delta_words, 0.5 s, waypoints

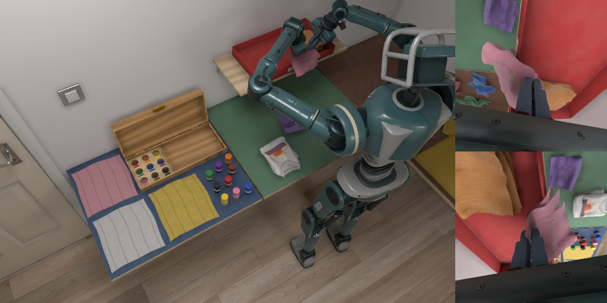R 386 1140 1288, -38 92 1, 50 21 -84, 4. L 312 1139 1243, 18 93 32, -49 -20 85, 2. Base. Camera 1570, 2 84 54, 100 -2 0

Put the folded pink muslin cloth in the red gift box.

R left 34 down 22 away 59 tipaway 5 tipleft 3 open 2 L left 34 down 25 away 58 tipaway 5 tipleft 3 close 2 B500500500
